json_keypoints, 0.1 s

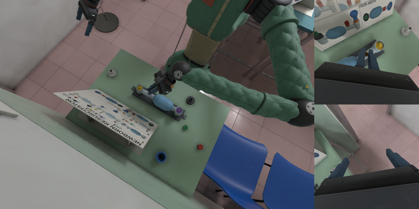R 660 -524 979, 56 -27 -79, -43 -90 0, 110. L 731 -27 904, 51 -43 -75, -65 -76 0, 11. Base. Camera 981 138 1630, -28 -12 -95, -57 82 6
{"right": {"points": [593.0, -492.2, 1073.1, 687.8, -465.8, 978.5, 631.5, -583.0, 978.7]}, "left": {"points": [670.7, 25.2, 993.7, 721.6, -38.4, 904.2, 741.4, -15.1, 904.1]}, "base": [0.0, 0.0, 0.000]}

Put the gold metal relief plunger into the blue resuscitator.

{"right": {"points": [593.2, -492.3, 1072.8, 688.0, -465.9, 978.2, 631.6, -583.1, 978.5]}, "left": {"points": [671.1, 25.2, 987.5, 725.3, -34.4, 898.0, 738.5, -18.9, 898.0]}}
